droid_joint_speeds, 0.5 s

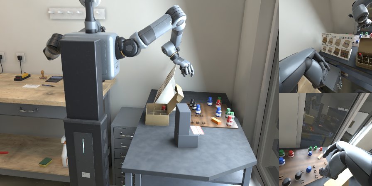R joints -8 128 -18 112 -98 83 -25, 346 -547 279, 15 -26 -96, -63 -77 11, 20, tips 16 21 123, 26 72 125, 6 43 75, -13 41 66. L joints 52 47 -34 136 74 -86 54, 420 -18 396, -26 -19 -95, -78 62 9, 0, tips 24 -44 80, 23 -47 124, 6 -44 75, -13 -40 67. Torso joints 772. Base. Camera -1327 -502 723, 93 16 -33, 17 -99 0

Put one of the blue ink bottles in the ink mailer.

[0.07, -1.01, 0.33, -0.59, -0.86, 0.17, -0.70, 0.78, 0.000, 0.000, 0.000, 0.000, 0.000, 0.000, 0.000, 0.000, 0.000, 0.000, 0.000, 0.000, 0.00, 0.00, 0.01, 0.00, 0.01, 0.00, -0.01, 1.00, 0.000, 0.000, 0.000, 0.000, 0.000, 0.000, 0.000, 0.000, 0.000, 0.000, 0.000, 0.000, -0.001, 0.000, 0.000, 0.000]
